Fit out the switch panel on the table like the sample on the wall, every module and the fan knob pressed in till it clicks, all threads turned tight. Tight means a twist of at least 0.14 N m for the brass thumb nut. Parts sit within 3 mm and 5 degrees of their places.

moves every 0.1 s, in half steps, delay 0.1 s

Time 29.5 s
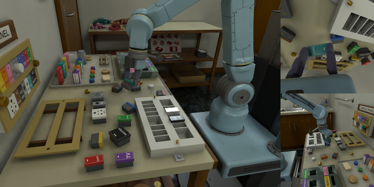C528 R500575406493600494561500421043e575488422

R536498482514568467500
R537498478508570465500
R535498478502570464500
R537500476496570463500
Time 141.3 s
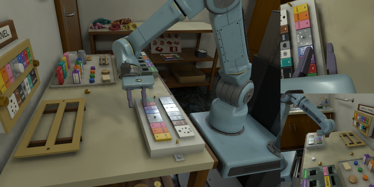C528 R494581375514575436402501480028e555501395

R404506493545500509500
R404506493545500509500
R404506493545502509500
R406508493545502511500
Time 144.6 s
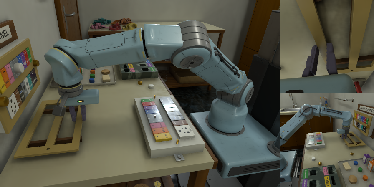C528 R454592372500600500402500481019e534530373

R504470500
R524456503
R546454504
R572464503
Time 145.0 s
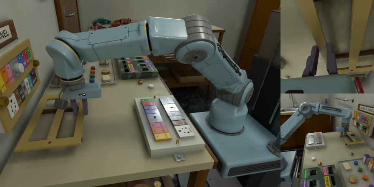C528 R457585373500600500402500481019e536526373

R588480505
R598490506e588444490
R596494506
R596496504
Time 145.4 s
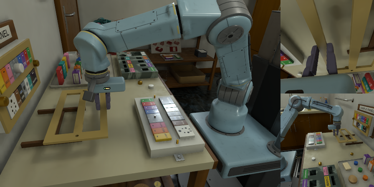C528 R476581374500600500402500480019e553514372

R598496506
R596498506
R600498506
R600498506
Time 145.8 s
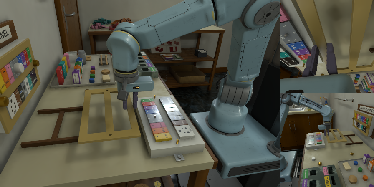C528 R500581375500600500402500480019e576501377

R596500506e578462538
R598500506e577466544
R596500506e570462569
R590500505e550458603
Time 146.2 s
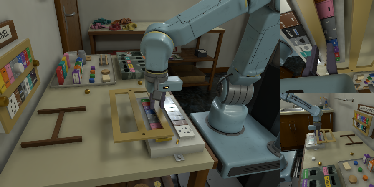C528 R521581377500600500402500480019e592492388

R584500504e527460628
R572506505e505472626
R558510503e489484605
R534510500e486494567
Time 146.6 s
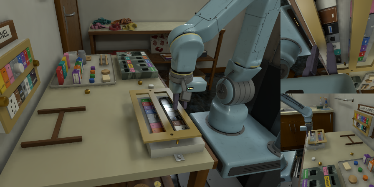C528 R535582378500600500402500480019e595487408

R514504500
hold
hold
R500498500500500500500
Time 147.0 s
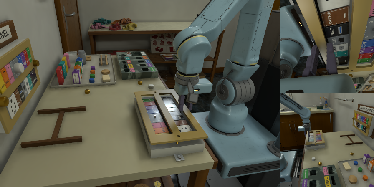C528 R538583378500600500402500480019e593486417

R498500500500500496500
R496504498501500494500
R497506496503500494500
R498506500500500496500
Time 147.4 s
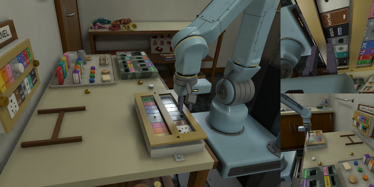C528 R538584378504600501402504480019e595487409

R500506500500500496500
R500504500
hold
R502502500
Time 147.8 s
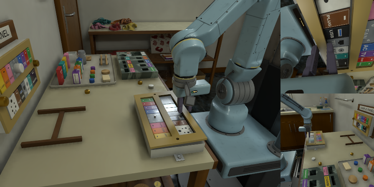C528 R538584378506600501402506481019e595487406

hold
hold
R504502500
hold
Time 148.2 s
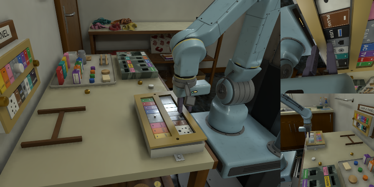C528 R538585378505600501402506480019e595487407

R502504500500500500500
R502506500500500502500
R500506500
R500506500
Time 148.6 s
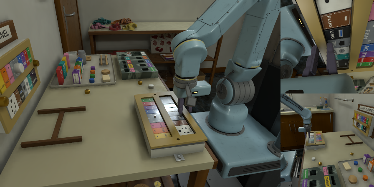C528 R538585378504600501402504480019e596487407

hold
R498502500
hold
hold
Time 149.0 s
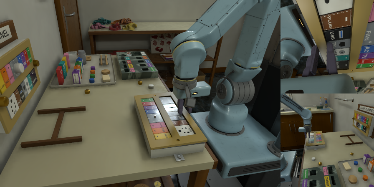C528 R538586378505600501402505480019e596487405

hold
R498502500500500502510
R498502500500500502509
R500502500500500500500
hold
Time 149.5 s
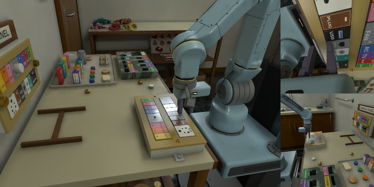C528 R538586378505600501402505480028e596487406

hold
hold
R498486500500500500504
R495474505
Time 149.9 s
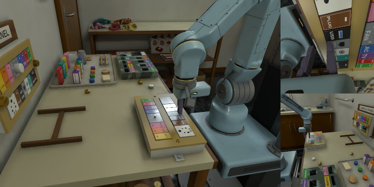C528 R538585378505600501402505480029e595487407

R488472529500494500500
R477478554500488502500
R469486577500482502500
R465494590500478502500e476502586
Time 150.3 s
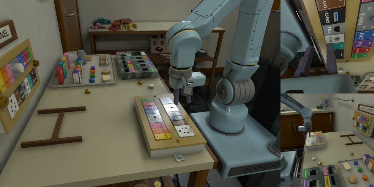C528 R533580388504600501404504472032e591486422

R462498596500476502500e478504582
R460500598500476502500e483508573
R460500596500476502500e486510565
R462502598500476502500e486512567
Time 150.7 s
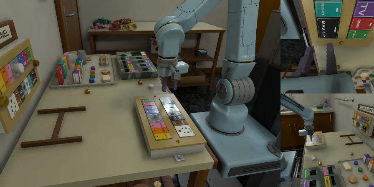C528 R526580406503600501409503458032e588487435

R462504598500476502500e483516571
R462508596500476502500e483520573
R463514592500476502500e479524572
R468522581500476502500
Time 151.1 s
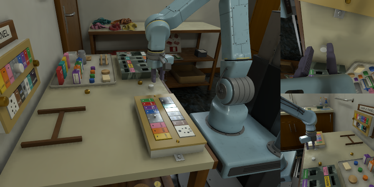C528 R517581429501600500420501440032e583492455

R477534554502484502500
R489538525502492502500
R495526507
R500508502500500500500
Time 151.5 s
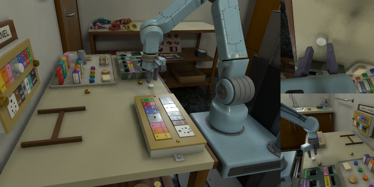C528 R513588437500600500425500433032e579495462

R500500498
hold
R500502500
R500514502
R500526502500502500500
